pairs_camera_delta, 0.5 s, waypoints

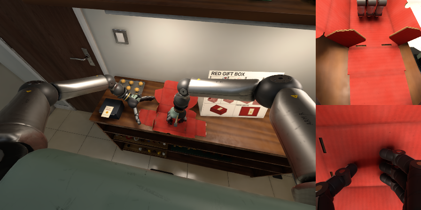R 115 102 766, 0 55 83, -98 -16 10, 35, tips 0 -27 145, 23 26 147, 0 25 146, -23 26 146. L -66 39 778, 76 57 32, -35 77 -53, 126, tips 0 102 125, 23 -101 130, 0 -101 130, -23 -101 130. Base. Head 11 55. Camera 707, 0 -57 -82

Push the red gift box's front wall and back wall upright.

R: position x=+2 y=+10 z=+9 rotation rx=+0.5 ry=+0.5 rz=-0.3 grip=+1 thumb thumb_x=+0 thumb_y=-2 thumb_z=+1 index index_x=+0 index_y=+9 index_z=+4 middle middle_x=+0 middle_y=-1 middle_z=+0 ring ring_x=+0 ring_y=+0 ring_z=+1 | L: position x=+54 y=+39 z=+1 rotation rx=+0.0 ry=+2.3 rz=-4.4 thumb thumb_x=+0 thumb_y=+1 thumb_z=-1 index index_x=+0 index_y=-1 index_z=-1 middle middle_x=+0 middle_y=-1 middle_z=-1 ring ring_x=+0 ring_y=-1 ring_z=-1 | base forward=+0 left=+0 turn_left=+0.0 | head pan=-0.1 tilt=-0.1
